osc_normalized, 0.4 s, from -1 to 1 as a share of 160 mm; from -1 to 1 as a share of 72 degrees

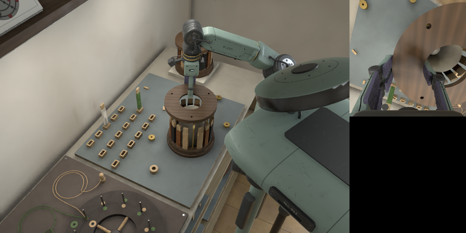R 589 -20 1087, 1 0 -100, -80 60 -1, 55. Base. Camera -141 603 1916, 56 -42 -72, -60 -80 0

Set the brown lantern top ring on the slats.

[-0.051, 0.021, -0.041, -0.001, -0.002, 0.024, 0.30, 0.000, 0.000, 0.000]
